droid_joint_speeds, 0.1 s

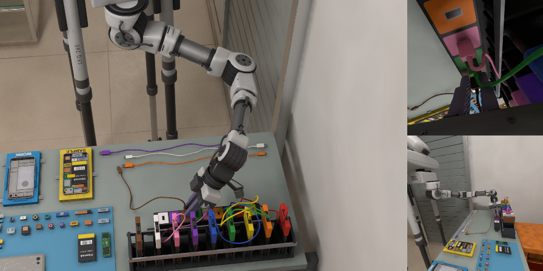R joints -63 76 84 93 -105 -77 77, 775 26 95, 5 -56 -82, 97 -18 18, 15. Torso joints 653. Base. Camera 1721 -283 1624, -60 22 -77, 31 95 3

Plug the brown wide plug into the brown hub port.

[-0.01, 0.06, -0.01, 0.01, -0.08, 0.00, -0.02, 1.00, 0.005, 0.000, 0.000, 0.00]
